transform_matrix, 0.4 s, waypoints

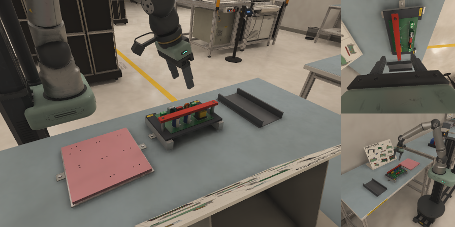R 344 -399 210, 35 0 -93, 0 100 0, 70. Base. Camera 31 -851 460, 43 70 -56, 86 -51 2
matrix: -0.935 0.001 0.355 0.344 0.000 1.000 -0.002 -0.399 -0.355 -0.002 -0.935 0.210; gripper: 0.070
base: 0.000 0.000 0.000

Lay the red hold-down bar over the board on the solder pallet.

done
